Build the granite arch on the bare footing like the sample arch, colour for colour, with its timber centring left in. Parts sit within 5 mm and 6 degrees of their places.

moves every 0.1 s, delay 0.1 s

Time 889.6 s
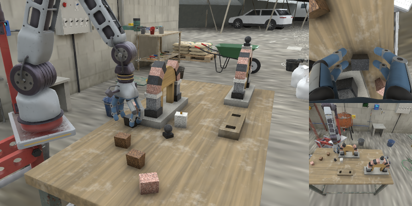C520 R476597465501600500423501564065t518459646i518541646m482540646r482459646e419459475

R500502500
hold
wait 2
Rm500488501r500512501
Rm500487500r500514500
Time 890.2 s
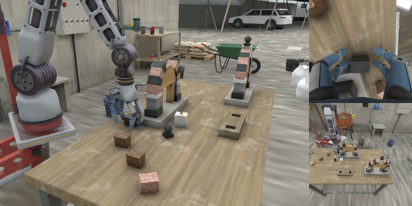C520 R476599465501600500423501564065t518459646i518541646m482540646r482459646e421459475

Rm500482497r500518497
Rm500483496r500517496
Rm500483495r500517495
Rm500483495r500517495
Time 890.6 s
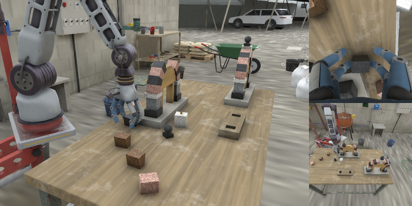C520 R476599465501600500423501564065t518459646i518541646m482528646r482472646e421459475

hold
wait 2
R500495500
R500489500
R500475500
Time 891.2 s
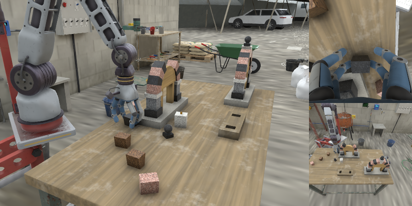C520 R476598465501600500423501564065t518459646i518541646m482528646r482472646e420459475

R501461501499499501500
R504446504497499502500
R508437507495498503500
R511433512492496504500
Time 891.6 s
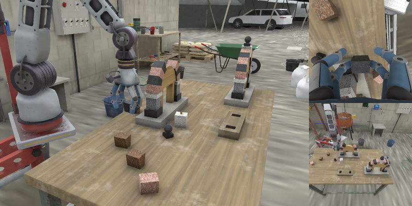C520 R477581466499600497422501563065t518459646i518541646m482528646r482472646e409456478

R514433515490495506500
R518435519489495507500
R521437522488495507500
R525441527488495508500
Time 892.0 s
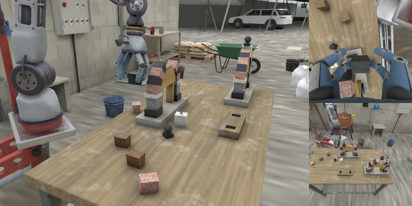C520 R482554472492598483418503558065t518459646i518541646m482528646r482472646e400454481

R529446532488494508500
R535456538489494509500
R540466544489495509500
R546482549489495509500
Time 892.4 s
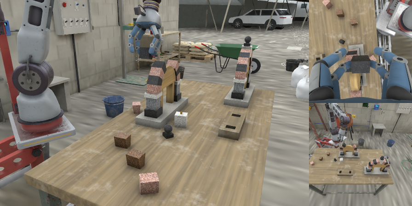C520 R494533485484593467414503551065t518459646i518541646m482528646r482472646e411456486

R547494551490495508500
R543509547492496506500
R536518540494498504500
R525524528
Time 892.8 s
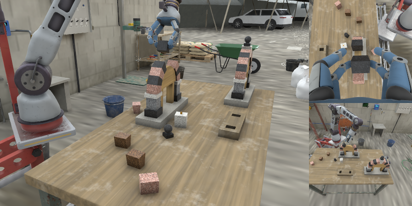C520 R511531504477586454411501545065t518459646i518541646m482528646r482472646e435467500

R515525517499499501500
R506519508
R503514504500500501500
hold
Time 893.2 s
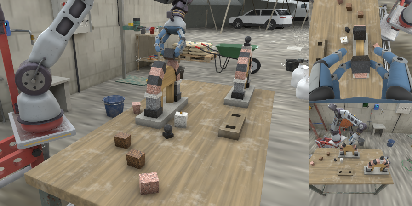C520 R517540511476584452410500545065t518459646i518541646m482528646r482472646e445475506

R501502500500500500500
hold
R500500500
hold
R500502501
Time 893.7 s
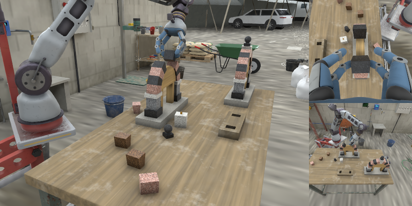C520 R517541511476584452411500545065t518459646i518541646m482528646r482472646e445476506

R501506501
R501510502
R501511502499500500500
R501511502
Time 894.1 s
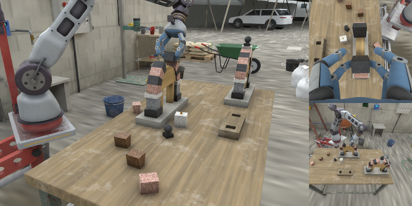C520 R517543511476584452411500545065t518459646i518541646m482528646r482472646e446476507

R501510502
R501508502
R501506502
R501505501
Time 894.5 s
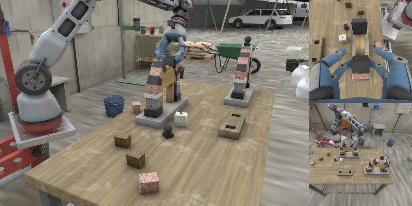C520 R518547512476584451411500545065t518459646i518541646m482528646r482472646e447477508

R500503501
hold
R500501500
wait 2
Rm500514500r500486500
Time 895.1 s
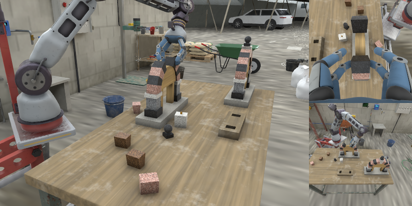C520 R518549512476584451411500545065t518459646i518541646m482528645r482472646e447478508

Rm500515500r500485500
Rm500517501r500483501
Rm500512500r500488500
Rm500503500r500497500
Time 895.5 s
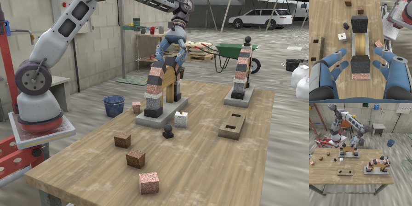C520 R518549512476584451411500545065t518459646i518541646m482542646r482457646e447478508

Rm500498500r500502500
Rr500504500
hold
hold
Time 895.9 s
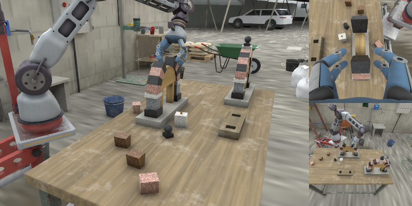C520 R518549512476584451411500545065t518459646i518541646m482542646r482458646e447478508

R500496501m500498500r500502500
R501491502
R502482505
R504475506
R503470504500501500500
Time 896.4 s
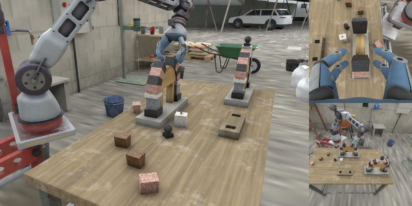C520 R518545513476584451411500545065t518459646i518541646m482541646r482459646e447478508

R502471497500502499500
R499480481500504498500
R496489464500506496500
R492496448499511493500
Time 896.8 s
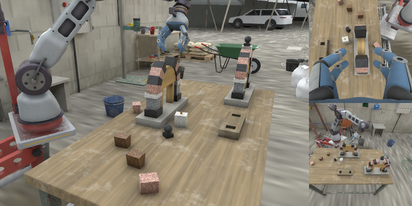C520 R519534512476584452412502547065t518459646i518541646m482541646r482459646e447477507

R490497440499516489500
R489499436499522486500
R489499436500526484500
R490500437500529483500
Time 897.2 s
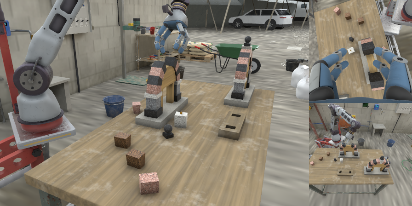C520 R516533489478587456425513564065t518459646i518541646m482541646r482459646e438468495

R490499438500531483500
R490500440500532483500
R490501440500533484500
R490504440501533485500
